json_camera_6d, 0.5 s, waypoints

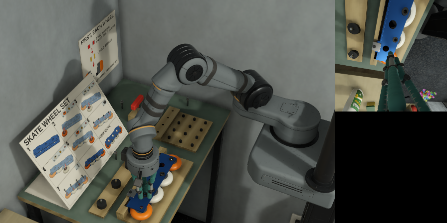R -76 272 1532, 0 75 67, 82 -38 43, 17. Base. Camera 1304, 1 -75 -66
{"arm": {"position": [-0.076, 0.272, 1.532], "rotation": [-0.574, -0.545, 0.611, 0.819, -0.383, 0.428], "gripper": 0.017}, "base": [0.000, 0.000, 0.000]}

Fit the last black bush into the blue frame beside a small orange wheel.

{"arm": {"position": [-0.087, 0.306, 1.530], "rotation": [-0.568, -0.548, 0.613, 0.823, -0.370, 0.432], "gripper": 0.000}, "base": [0.000, 0.001, 0.000]}
